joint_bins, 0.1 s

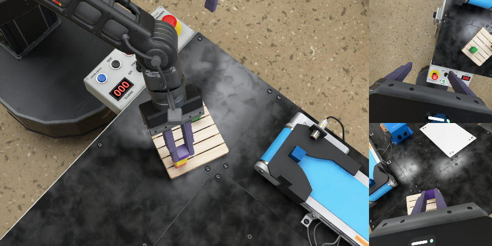R joints -16 44 -6 80 -49 44 65, 709 -161 112, 45 -21 -87, -43 -90 0, 24. L joints -31 32 -28 79 -6 75 8, 564 163 206, 0 0 -100, 0 -100 0, 110. Torso joints 537. Camera 797 -366 923, -14 30 -94, 77 63 8

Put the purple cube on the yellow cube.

127 129 126 130 126 125 131 0 128 128 128 128 128 128 128 255 128
